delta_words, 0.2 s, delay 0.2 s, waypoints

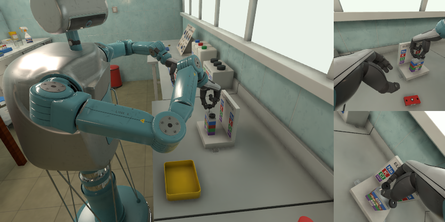R 160 413 718, 1 100 0, 93 -1 37, 9, tips 15 30 124, 15 64 125, 6 44 68. L 47 371 885, 5 76 -64, -100 0 -7, 43, tips 15 -18 124, 21 -75 126, 4 -76 125. Base. Camera 561, -3 51 86, 100 6 0

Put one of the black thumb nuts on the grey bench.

R up 4 ccw 3 close 9t502515495i503484495m500500496 L up 1 tipaway 0 open 1t500500500i500500500m500500500 B500500500
